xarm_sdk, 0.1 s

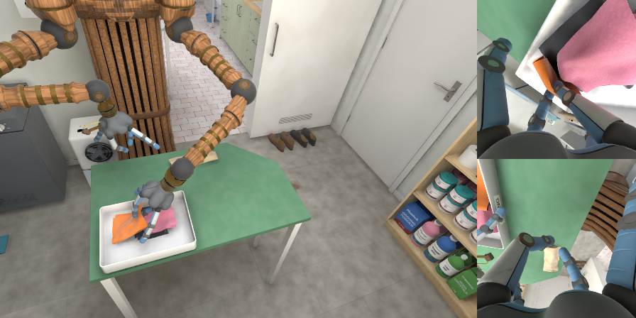R 427 -77 1026, 0 17 -98, -84 54 10, 19, tips 0 -19 179, 146 0 157, 0 19 178, -146 0 157. L 713 -74 910, -1 -64 -77, 0 77 -64, 0, tips 0 4 181, 115 0 177, 0 -15 183, -115 0 177. Base. Camera 1384 2 1860, -64 31 -70, 35 93 9
right.set_servo_cartesian([426.6, -76.9, 1026.1, 174.4, 8.2, -123.6])
right.set_gripper_position(81)
right.move_thumb(0.0, -18.9, 179.0)
right.move_index(146.4, 0.0, 157.3)
right.move_middle(0.2, 19.2, 178.4)
right.move_ring(-146.0, 0.1, 157.3)
left.set_servo_cartesian([713.1, -73.5, 910.3, -139.9, -0.1, 179.6])
left.set_gripper_position(0)
left.move_thumb(0.0, 4.1, 181.0)
left.move_index(115.4, 0.2, 177.0)
left.move_middle(0.3, -14.5, 183.1)
left.move_ring(-115.2, 0.1, 177.3)
base.move(0.0, 0.0, 0.0)

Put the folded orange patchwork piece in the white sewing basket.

right.set_servo_cartesian([426.6, -77.0, 1026.1, 174.4, 8.2, -123.6])
right.move_thumb(0.0, -19.0, 179.3)
right.move_index(146.1, 0.0, 157.5)
right.move_middle(0.2, 19.5, 178.9)
right.move_ring(-146.1, 0.1, 157.3)
left.set_servo_cartesian([710.7, -69.9, 905.0, -141.7, -0.1, 179.6])
left.move_thumb(0.0, -16.1, 169.9)
left.move_index(116.0, 0.2, 176.4)
left.move_middle(-0.1, 17.4, 162.6)
left.move_ring(-115.3, 0.0, 177.2)
